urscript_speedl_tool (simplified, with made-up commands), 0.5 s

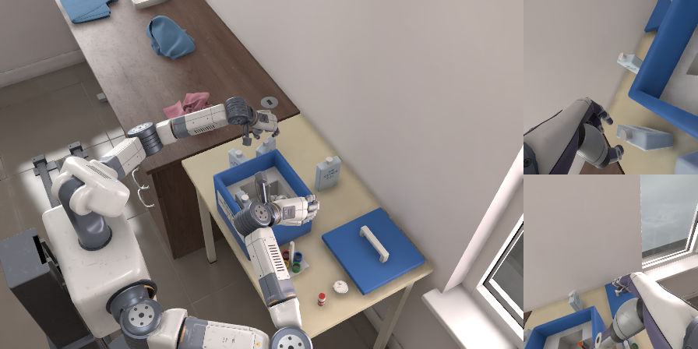R 79 1194 901, 4 66 75, 100 0 -4, 96, tips 15 -12 123, 21 106 124, 4 106 125, -13 107 122, -28 104 102. L 4 1371 1317, -6 94 34, -98 0 -17, 26, tips 15 -19 124, 15 -75 126, 6 -43 74, -10 -41 66, -22 -39 60. Base. Camera 1557, -1 77 64, 100 1 0

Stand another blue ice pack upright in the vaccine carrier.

right: speedl(in_tool([0.000, 0.000, 0.000, 0.00, 0.00, 0.00]), a=5)
right: rq_move(0)
right: set_thumb([0.000, 0.000, 0.000])
right: set_index([0.000, 0.000, 0.000])
right: set_middle([0.000, 0.000, 0.000])
right: set_ring([0.000, 0.000, 0.000])
right: set_little([0.000, 0.000, 0.000])
left: speedl(in_tool([0.015, 0.000, 0.066, -0.01, 0.00, -0.02]), a=5)
left: rq_move(206)
left: set_thumb([0.000, -0.010, 0.000])
left: set_index([0.000, 0.012, 0.000])
left: set_middle([0.000, 0.000, 0.000])
left: set_ring([0.000, 0.000, 0.000])
left: set_little([0.000, 0.000, 0.000])
set_base([0.000, 0.000, 0.000])
